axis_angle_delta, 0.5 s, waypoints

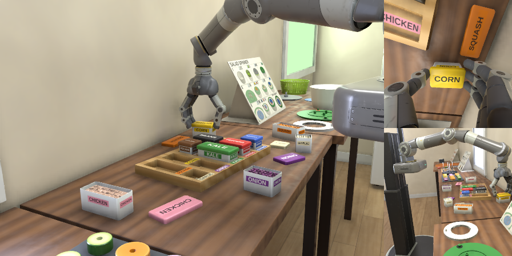R 791 -207 922, 2 1 -100, 93 37 3, 82, tips 0 -54 176, 30 44 178, 0 51 178, -30 51 178. Base. Camera -97 770 1220, 67 -70 -24, -72 -69 -2

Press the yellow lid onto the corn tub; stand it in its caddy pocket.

position: 0.0 0.1 -0.2; rotation: 0.72 0.56 -0.41 0.1; gripper: 6.5; thumb: 0.0 4.6 -1.2; index: 0.0 -2.2 -0.5; middle: 0.0 -2.7 -0.4; ring: 0.0 -2.6 -0.4
base: 0.0 0.0 0.0
